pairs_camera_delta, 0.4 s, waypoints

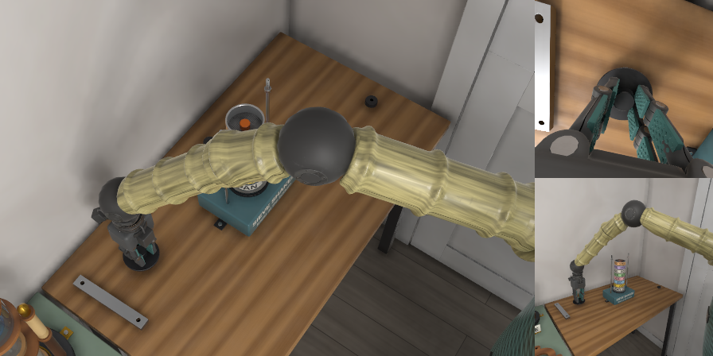R -281 159 1552, 0 51 86, 58 -70 42, 25. Camera 1458, 0 -52 -86

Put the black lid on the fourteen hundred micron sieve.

position x=+49 y=-129 z=-77 grip=-13
